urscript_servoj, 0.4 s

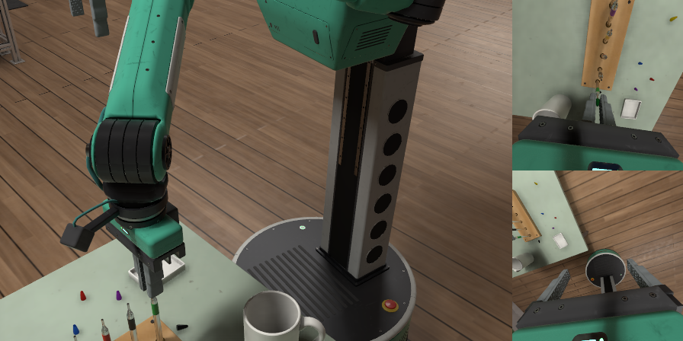R joints 109 14 -89 85 -72 97 -108, 579 12 386, 0 0 -100, 0 -100 0, 110. L joints 104 -21 122 82 72 65 136, 665 386 144, 1 1 -100, 17 -98 0, 8. Torso joints 657. Camera 828 891 675, -45 -69 -56, -84 55 0
servoj([1.8985, 0.2516, -1.5489, 1.4839, -1.2641, 1.6985, -1.8862]) # right
rq_move(0) # right
servoj([1.8215, -0.3671, 2.1345, 1.4386, 1.2579, 1.1376, 2.3784]) # left
rq_move(236) # left
set_torso([0.657])

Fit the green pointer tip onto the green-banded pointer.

servoj([1.8184, -0.3680, 2.1354, 1.4407, 1.2609, 1.1348, 2.3766]) # left
rq_move(255) # left
